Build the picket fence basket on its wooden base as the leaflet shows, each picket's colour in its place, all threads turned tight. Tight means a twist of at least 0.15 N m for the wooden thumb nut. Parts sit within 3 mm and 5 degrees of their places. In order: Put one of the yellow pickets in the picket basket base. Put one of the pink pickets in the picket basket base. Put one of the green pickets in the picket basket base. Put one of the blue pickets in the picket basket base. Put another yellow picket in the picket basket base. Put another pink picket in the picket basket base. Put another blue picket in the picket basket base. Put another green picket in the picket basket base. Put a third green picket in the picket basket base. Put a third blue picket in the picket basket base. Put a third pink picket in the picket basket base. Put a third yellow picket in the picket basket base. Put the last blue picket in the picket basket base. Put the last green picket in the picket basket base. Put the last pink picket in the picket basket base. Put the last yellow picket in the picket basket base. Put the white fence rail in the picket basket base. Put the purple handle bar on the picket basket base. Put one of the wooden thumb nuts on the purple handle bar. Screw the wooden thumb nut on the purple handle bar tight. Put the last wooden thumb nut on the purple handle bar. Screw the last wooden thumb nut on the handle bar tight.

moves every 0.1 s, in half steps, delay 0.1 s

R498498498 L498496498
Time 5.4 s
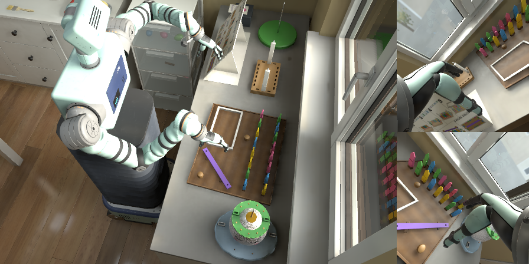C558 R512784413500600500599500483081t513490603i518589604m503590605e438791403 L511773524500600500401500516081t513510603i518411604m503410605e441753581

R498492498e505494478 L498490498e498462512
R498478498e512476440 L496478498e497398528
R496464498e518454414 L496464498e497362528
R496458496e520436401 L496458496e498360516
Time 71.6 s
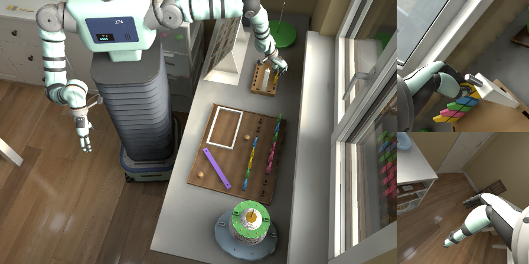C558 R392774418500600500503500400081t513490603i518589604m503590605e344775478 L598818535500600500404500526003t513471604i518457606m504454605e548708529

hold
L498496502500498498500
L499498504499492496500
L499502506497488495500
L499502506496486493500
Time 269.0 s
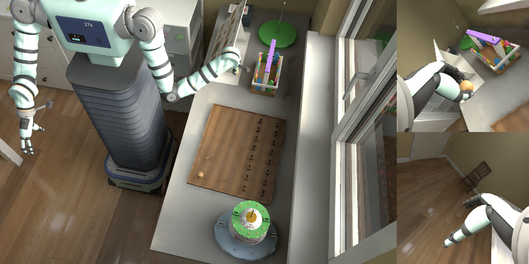C558 R345763410500600500478500402081t513490603i518589604m503590605e314762481 L541789517501600500473500404023t513477604i517442605m503442605e468773474

hold
hold
R498492501 L498492501e505484475
R499480503e500482500 L499480503e515450432
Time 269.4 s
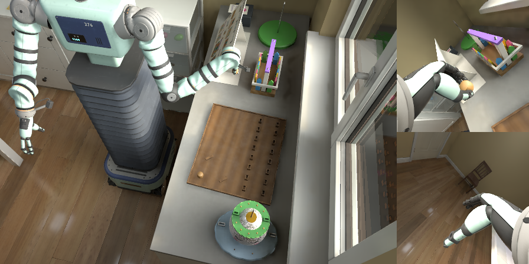C558 R345763410500600500478500402081t513490603i518589604m503590605e315762481 L541789518500600501473501404023t513477604i517442605m503442605e469773474

R499468503e499468503 L498468501e523420411
R498464501e499464503 L497464499500500500500e524406414
R496474502e497472504 L498474501e526412427
Le523436444
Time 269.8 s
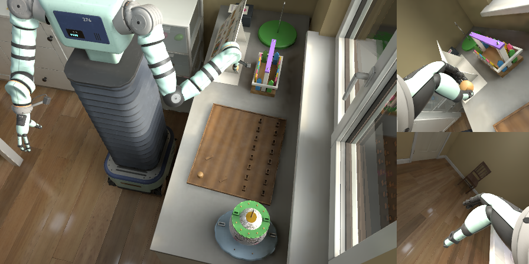C558 R346756410500600500478500402081t513490603i518589604m503590605e315757481 L541783517500600499473499404023t513477604i517442605m503442605e473758458

hold
hold
hold
hold
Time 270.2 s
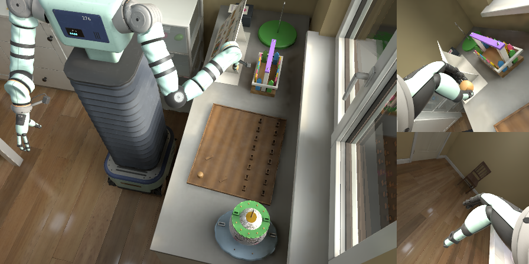C558 R345756410500600500478500402081t513490603i518589604m503590605e314755482 L541783517500600500473500404023t513477604i517442605m503442605e477750451

B499501500
Lt501490498i500509498 B492505500
L499496503 B480512500
B469519500
B460525500
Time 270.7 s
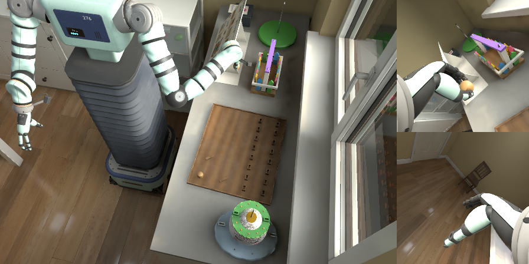C558 R347757412500600501478501402081t513490603i518589604m503590605e318755485 L543782519501600501473501404023t513478604i518443605m503443605e480750454

B453529499
B450530499
B451530500
B455528500
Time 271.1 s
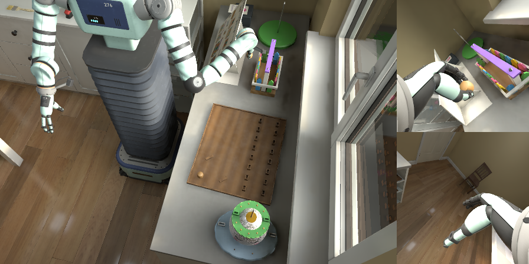C558 R365756431500600500478500402081t513490603i518589604m503590605e334755502 L561783538500600500473500404023t513478605i518443605m503443605e496750471

B462523500
B472517500
B483510500
hold
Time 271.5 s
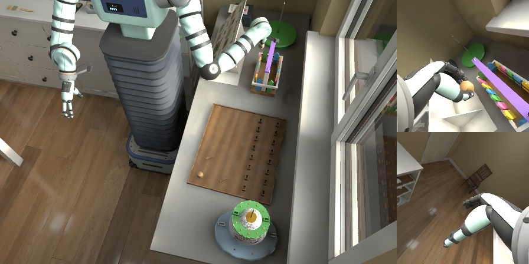C558 R380755446499600500478500402081t513490603i518589604m503590605e348755516 L575783553500600500473500404023t513478605i518443605m503443605e510750485

hold
hold
hold
hold
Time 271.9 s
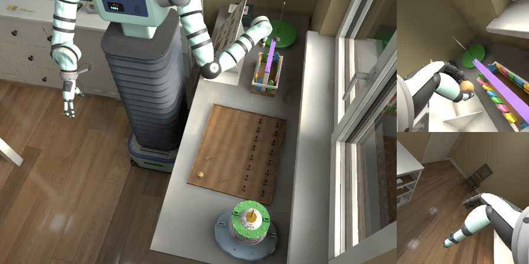C558 R379756446500600500478500403081t513490603i518589604m503590605e349755518 L575782553500600500473500404023t513478605i518443605m503443605e511750486

R506494508
hold
hold
hold
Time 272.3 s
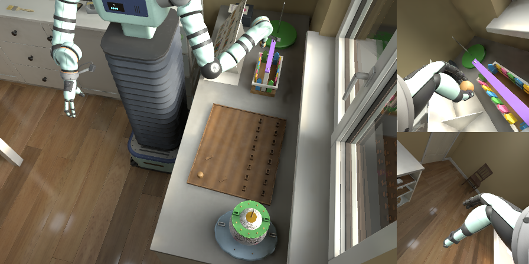C558 R380756446500600500478500402081t513490603i518589604m503590605e349755517 L576783553500600500473500404023t513478605i518443605m503443605e511750486

L491492518
L487490542500498500500
L487490567500486500500
L487490587500474500500
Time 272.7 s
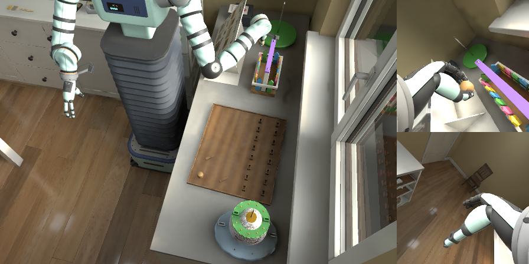C558 R380756446500600500478500402081t513490603i518589604m503590605e349755517 L575782556500600500473500404023t513478605i518443605m503443605e513751488

L494486590500468500500
L503480581500466500500
L517472570500464500500
L532468555500462500500e571472547
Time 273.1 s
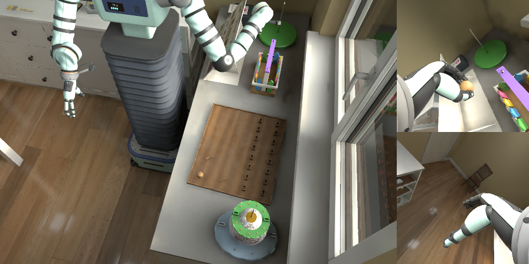C558 R380756446500600500478500402081t513490603i518589604m503590605e349755517 L574779575500600500496500400023t513478605i518443605m503443605e526749496

R498498501 L551470530502462499500
L567478504502464499500
L567502478502470499500e539468521
L558526460502478499500t502489497e514496520
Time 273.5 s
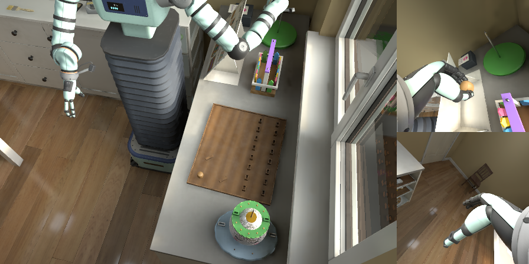C558 R380756446500600500478500402081t513490603i518589604m503590605e349755517 L585774582500600500525500403023t513478605i518443605m503443605e541741505

L537542462499488498500e492522520
L514550470e482534518
L501544484499500498500e479534517
L497534495e482528518
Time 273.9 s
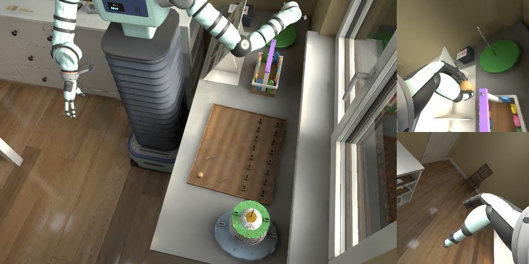C558 R380756446500600500478500402081t513490603i518589604m503590605e349755517 L594782575500600501535501406023t513478604i518443605m503443605e541743509

L497518499
hold
hold
hold
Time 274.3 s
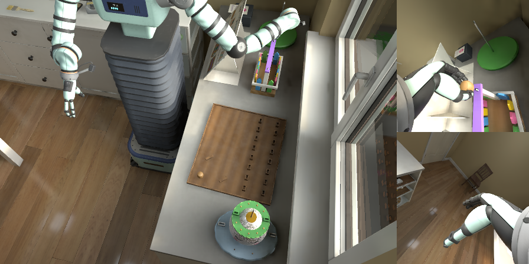C558 R380756446500600500478500402081t513490603i518589604m503590605e349755517 L594788574500600500535500406023t514478604i518443605m503443605e539747511

L499506503
L500514504e496510515
L501516506e494514519
L501516506e496512518
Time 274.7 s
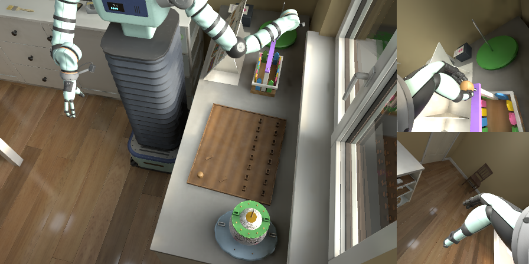C558 R380756446500600500478500402081t513490603i518589604m503590605e349755517 L594790574500600500535500406023t514478604i518443605m503443605e538748513

L499512503e496510513
L498506501e494508510
L498506501e496508511
L498508501e496508511
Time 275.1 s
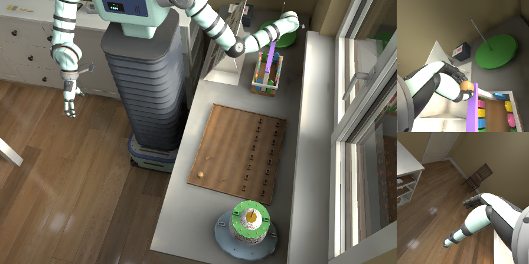C558 R380756446500600500478500402081t513490603i518589604m503590605e349755517 L595794574500600500535500406023t514478604i518443605m503443605e537751516

hold
hold
Lt500490498i499506498m501502499
hold
L498498501500504500500t500492499i499505499
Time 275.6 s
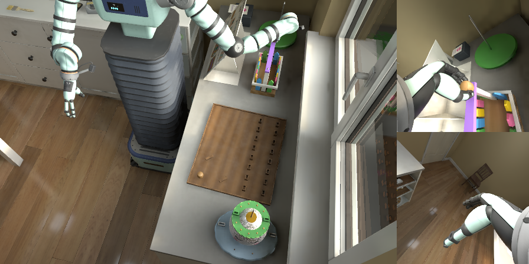C558 R380756446500600500478500402081t513490603i518589604m503590605e349755517 L595795574500600500535500406023t514479604i518444605m503443605e536752517

L498498501500528500500t500497500i500502500m500501500
L498496501499554498500t500499500i501500500m499500500
L496498502498576501500t500499499
L498498501500590500500e425556538
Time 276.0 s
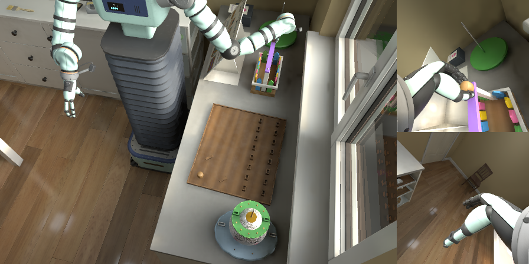C558 R380756446500600500478500402081t513490603i518589604m503590605e349755517 L595795574500600500515500401025t514480605i517443605m503443605e531756517

L498498501499594498500i500501500
L496498502499596498500
L496496502500596500500t499496499i499502499m501500500e436532577
L497496504500594500500t499492499i499505499m501502500
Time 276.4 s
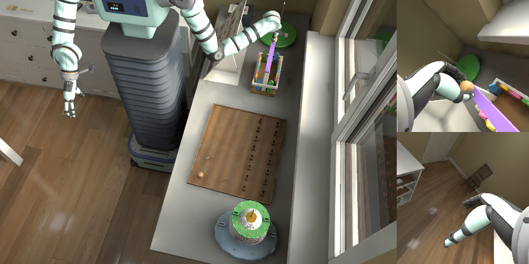C558 R380756446500600500478500402081t513490603i518589604m503590605e349755517 L595795574500600500447500415025t514480604i518442605m503443605e515767527

L497498504497596499500t500488498i499508498m501503499
L496498502497596499500
L497498504497596499500
L497498504497596499500t499492498i500506499
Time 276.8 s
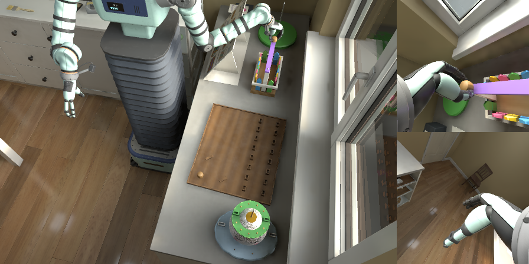C558 R380756446500600500478500402081t513490603i518589604m503590605e349755517 L594795574499600501407500464023t514478604i517443605m504443605e505770547

L496498504497596499500t499494499i500505499m500502500e509474585
L498498505498594501500t499495499i500504499m500501500
L499498503498594501500t499497499i500504499e542462566
L497496504498596501500t499498500i500503500
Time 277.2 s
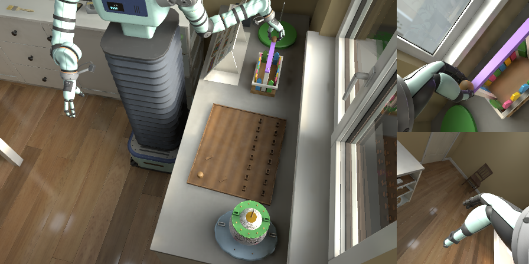C558 R380756446500600500478500402081t513490603i518589604m503590605e349755517 L594795574500600501410499543023t514478605i517443605m504443605e506764566

L498496505498596501500i500502500m500501500e563452545
L498496505498596501500t499497499i500504499
L499496503498596501500t499498499i500503499
L497496504500592500500e580442509
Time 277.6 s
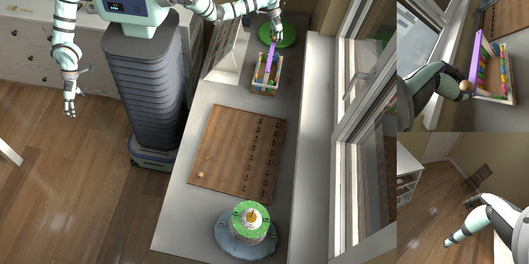C558 R380756446500600500478500402081t513490603i518589604m503590605e349755517 L594795574500600501454499589024t514479605i518442606m503442605e519754576

L497494504500582500500
L499494503501566502500t500495499i500507499m500503499
L499494503501538502500t500492498i500509498m500504498
L496494502t500491498
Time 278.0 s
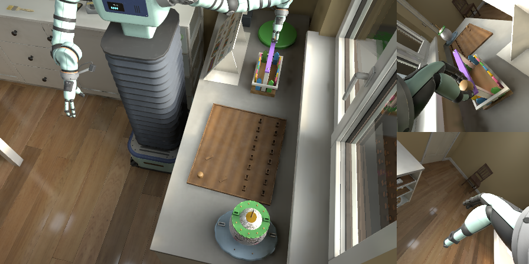C558 R380756446500600500478500402081t513490603i518589604m503590605e349755517 L594795574500600500523500597024t513478604i518441606m503442605e534742576

L496494502502502499500t500492499m500504499
Lt501493499i499508498
Lt501494499i499506498
Lt501496499i500504499m500502499
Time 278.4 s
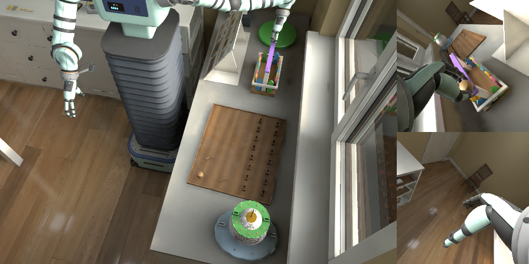C558 R380756446500600500478500402081t513490603i518589604m503590605e349755517 L594795574500600500529500596023t513478604i518442606m503442605e535742576

L498496501500496500500t500499500i500502500m500501500
L498496501500488500500t500501500i501500500m500499500
L496496502500468500500t500501500i500499500m500499500
L496496502500444500500t500502500i500498500m500498500e453538505
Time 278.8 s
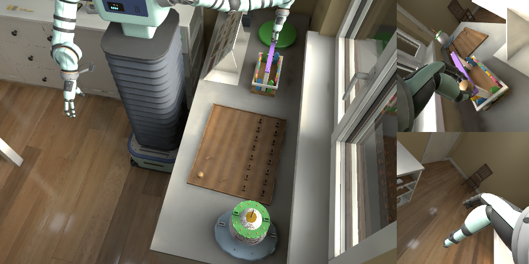C558 R380756446500600500478500402081t513490603i518589604m503590605e349755517 L594795575500600500521500598025t513479605i518441606m503441606e535742576

L497496499500422500500t500503500i500498500m500498500
L499498498500406500500t500505500i500496500m500496500
L497498499499402498500t500505500e420558479
L496496497499400498500
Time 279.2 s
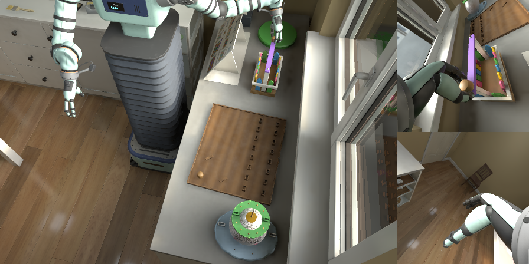C558 R380756446500600500478500402081t513490603i518589604m503590605e349755517 L594795575499600501460499592032t513482604i518437606m503438606e521752577

L498498496500400500500i499500500e435552454
L498498496499400498500
L500498496501400497500m501500500e458542434
L501496497502400499500
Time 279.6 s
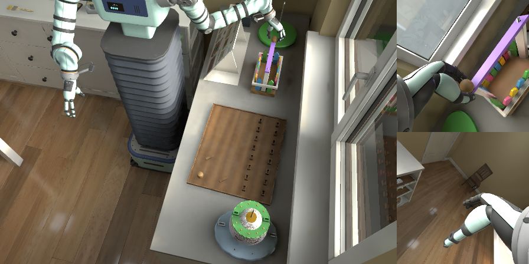C558 R380756446500600500478500402081t513490603i518589604m503590605e349755517 L594795574499600499412499547036t513485604i518436606m503436606e507763568

L499496498502400499500e491528411
L499498498502400499500
L502498499502400499500
L502496499503400501500
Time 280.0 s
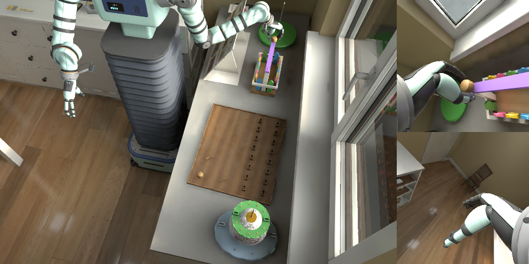C558 R380756446500600500478500402081t513490603i518589604m503590605e349755517 L594795574500600499407500463036t513485604i517436606m504436606e504770549

L499496498503400501500
L499496498503400501500
L500498500501400502500
L500496500502400504500
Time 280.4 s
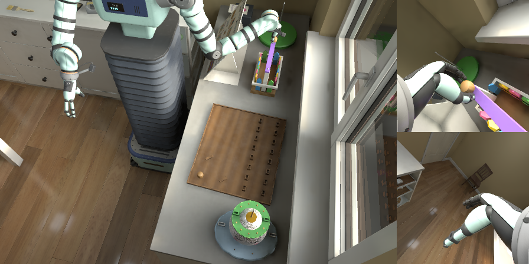C558 R380756446500600500478500402081t513490603i518589604m503590605e349755517 L594795574501600498459499409036t513485604i517436606m504436606e515767528

L500496500504400503500
L500496500503402501500e583436479
L500494500501416502500e571446507
L500494500501434502500e554460522
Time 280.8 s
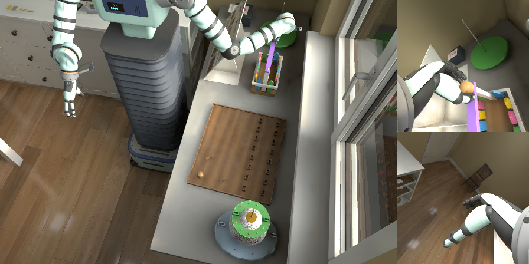C558 R380756446500600500478500402081t513490603i518589604m503590605e349755517 L595796574501600499532499405036t513485604i517436606m504436606e533755518

L498494501501462502500
hold
hold
hold
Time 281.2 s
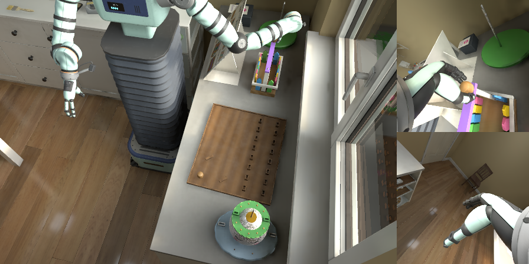C558 R380756446500600500478500402081t513490603i518589604m503590605e349755517 L594795575500600500553500415036t513485604i517436606m504436606e540749520

L499496498t500497500i500504500m500504500
L499496498500502500500t500495500i500506500m500506500e495508507
L500496500500504500500m500506500e491510509
L498496501500506500500t500498500i500502500m500501500e492508506
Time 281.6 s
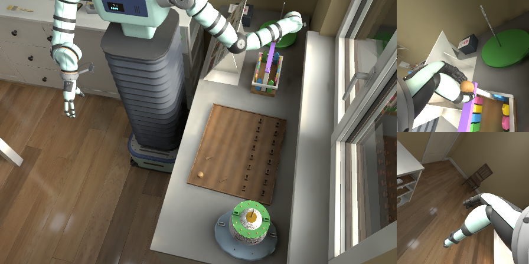C558 R380756446500600500478500402081t513490603i518589604m503590605e349755517 L595795574500600500552500415029t513482605i517441606m504440606e539750521

Lt500496499i500504499m500502499e495506503
L498496501500504500500t500492498i500507498m500503498
L498498501500508500500t500490498i500509498m500504499
L498496501500514500500m500503499
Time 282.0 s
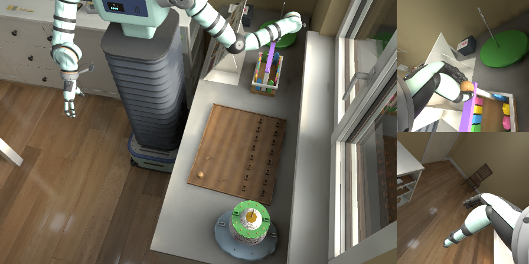C558 R380756446500600500478500402081t513490603i518589604m503590605e349755517 L595795574500600500549500413024t513479604i518443605m504442605e538752522

L497496499500534500500t500491498m500503499
L497496499499556498500t500490498m500504499
L498498501497576499500t500492498m500503499
L496498502500592500500i500507498e417556548
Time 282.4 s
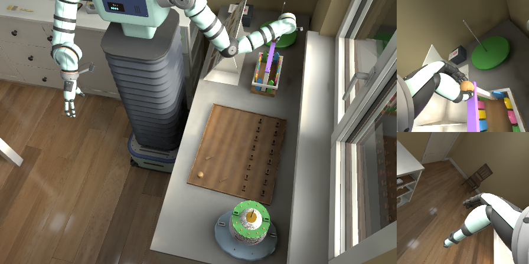C558 R380756446500600500478500402081t513490603i518589604m503590605e349755517 L595795574500600500518500402023t513478604i518443606m504443605e531757522

L496496500500598500500t500494499i500506499m500502500
L497498499500598500500t500495499i500505499
L498498501499598498500i499505499
L496498502497598499500t500497500i499504499m500501500
